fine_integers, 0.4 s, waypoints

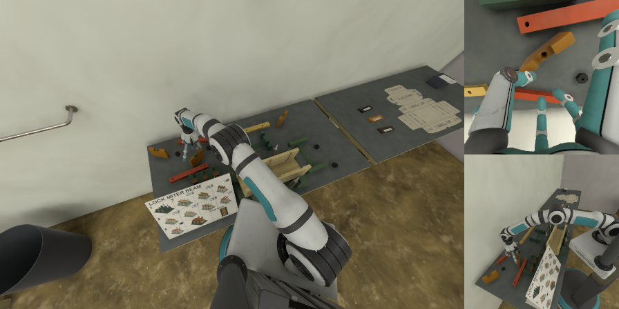R 463 593 125, 0 0 -100, 37 93 0, 42, tips 0 -29 147, 113 -37 129, 17 24 147, -17 23 146, -112 -37 130. Base. Camera 7 211 949, 48 14 -86, 29 -96 0
46282,59297,12538,-5846,-30853,-32,4201,0,-2905,14673,11272,-3666,12891,1690,2356,14676,-1697,2348,14644,-11239,-3682,12954,0,0,0

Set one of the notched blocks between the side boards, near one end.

42518,57319,14182,-5844,-30858,-41,4217,0,-2912,14671,11278,-3672,12883,1689,2369,14672,-1675,2310,14644,-11236,-3689,12970,0,2,0
